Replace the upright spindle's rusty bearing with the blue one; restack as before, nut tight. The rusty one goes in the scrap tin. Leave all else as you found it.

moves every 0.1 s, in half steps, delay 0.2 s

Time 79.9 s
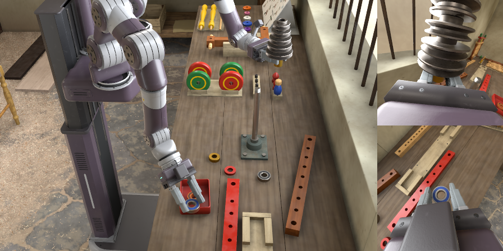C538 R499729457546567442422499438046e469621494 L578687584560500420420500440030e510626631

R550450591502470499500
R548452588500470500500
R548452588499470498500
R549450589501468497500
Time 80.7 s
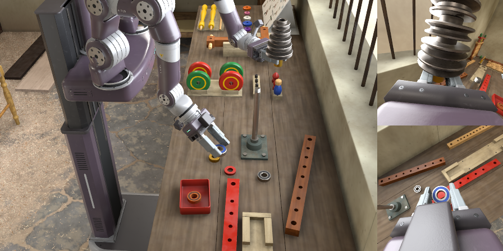C538 R523708497567567469458500409046e474602519 L578687584560500420420500440030e510626631

R546450591500468500500
R547452593500470500500
R547454593502472499500
R547458595502470499500
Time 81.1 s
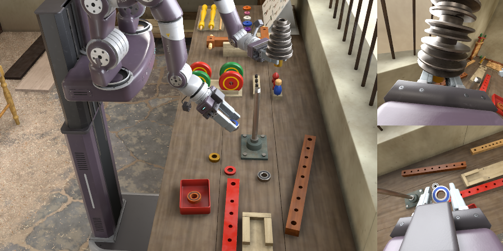C538 R533700514572567482476499403046e473594529 L578687584560500420420500440030e510626631

R547464595502470499500
R550474596502472499500
R548484597500474500500 L496488500
R547492593499476498500
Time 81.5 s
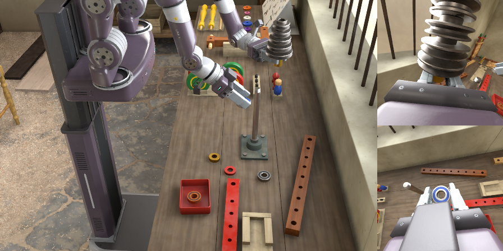C538 R545693534574567497496500400046e473591537 L578687584560500420420500440030e510626631

R544498588501478497500
R533500569502484499500
R522500551502488499500
R509498529
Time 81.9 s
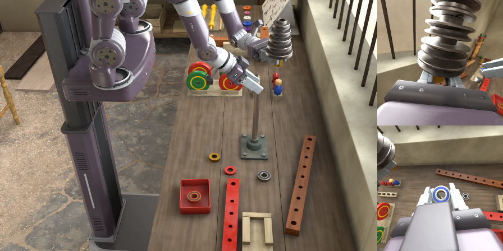C538 R555693552574567508511499401046e478593544 L578687584560500420420500440030e509626631

hold
hold
hold
hold
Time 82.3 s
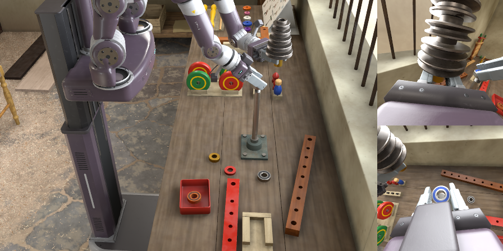C538 R557694556574567510514500401046e479594545 L578687584560500420420500440030e509626631

hold
R496506500
R496516502
R496520500
R496522500
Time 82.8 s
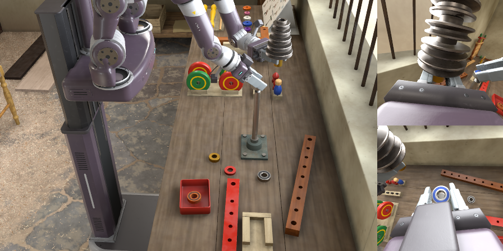C538 R557696556574567510514500401046e480596545 L578687584560500420420500440030e509626631

R495528498
R495536498
R495550498
R495558498
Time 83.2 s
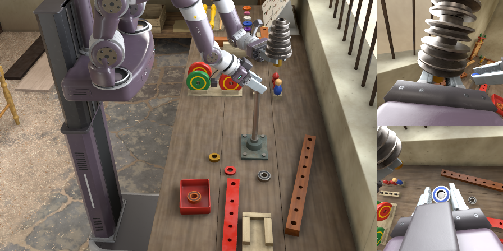C538 R557699556575565510514500401047e483599546 L577687584560500420420500440030e510626631

R493560499
R493558499
R490558498
R490560498
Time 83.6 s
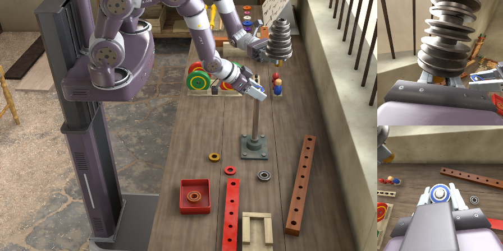C538 R558707556575565510514500401045e487606546 L578687584560500420420500440030e510626631

R490562498
R490560498
R490560498
R490560498
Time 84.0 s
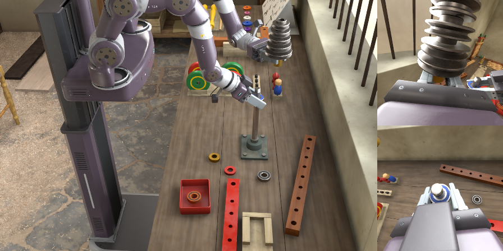C538 R558717556575565510514500401045e491613547 L578687584560500420420500440030e510626631

R490560498
R490560498
R490560498
R490560498
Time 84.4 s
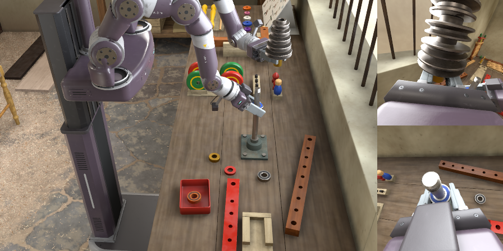C538 R558726556575565510514500401045e495621547 L578687584560500420420500440030e510626631

R490560498
R490560498
R490560498
R490558498
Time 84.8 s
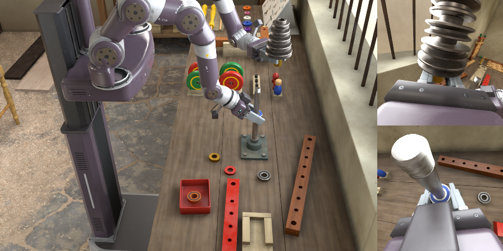C538 R558735556575565510514500401045e497629548 L578687584560500420420500440030e510626631

R490558498
R490558498
R490558498
R490558498
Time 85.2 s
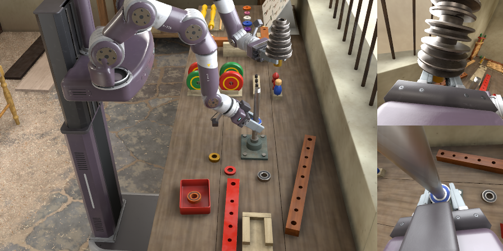C538 R558742556575565510514500401045e499637548 L578687584560500420420500440030e510626631

R490552498
R490546498
R490544498
R490540498
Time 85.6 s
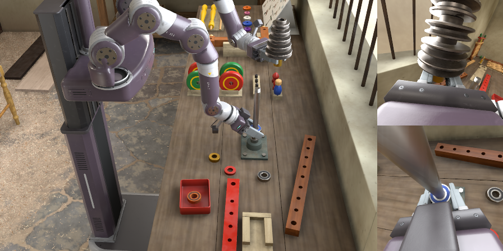C538 R558750556575565510514500401045e500644548 L578687584560500420420500440030e510626631

R490530498
hold
R490518498
hold
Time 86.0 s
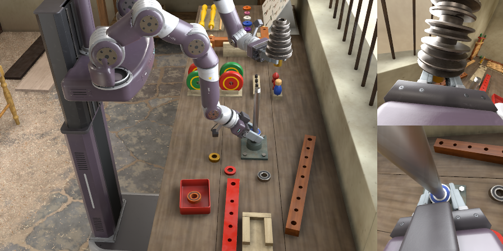C538 R558753556575565510514500401045e500647548 L578687584560500420420500440030e510626631

hold
R490508498
R490502498500500504511
R492500497
hold
R493494499
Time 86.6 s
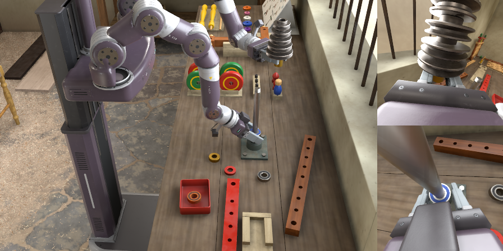C538 R557754556574567510514500401056e500647548 L579687584560500420420499440030e509626631

R493494499
R496484500
R495474498
R495470498
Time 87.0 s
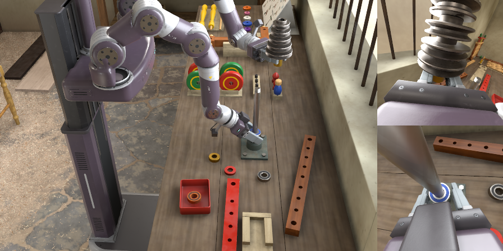C538 R557751556574567510514500401056e500645548 L578687584560500420420500440030e509626631

R495472498
R495482498
hold
hold
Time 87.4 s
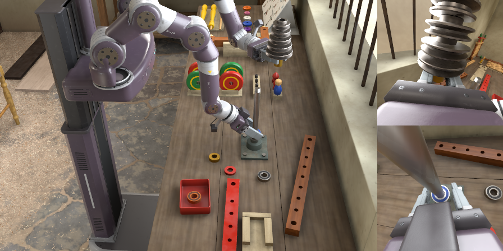C538 R556747555574567510514500401056e499640548 L578687584560500420420500440030e509626631

R497496499500500500460
R497496499500500500460
R496498500500500500460
R496498497499500498490
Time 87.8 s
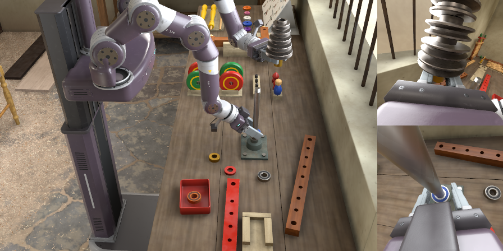C538 R556747556573567511514500401045e499640548 L578687584560500420420500440030e509626631

R496498497499500498490
R496498497500500500490
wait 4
R496504497
R498510496
R498518496
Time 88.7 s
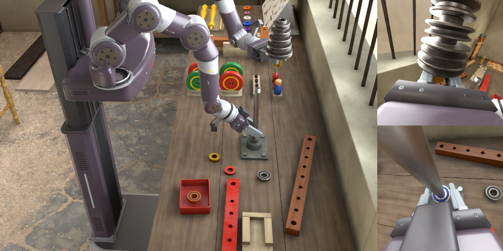C538 R556747556574567511514500401045e499640548 L578687584560500420420500440030e510626631

R498526496
R498534496
R496538497
R496536497
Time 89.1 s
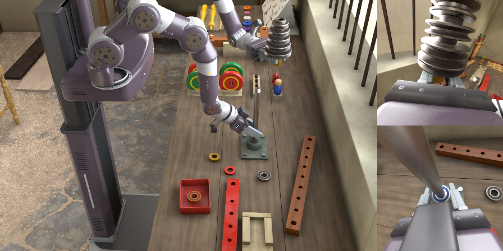C538 R556749556575566511514500401045e500643548 L578687584560500420420500440030e510626631

R496534497
hold
hold
hold
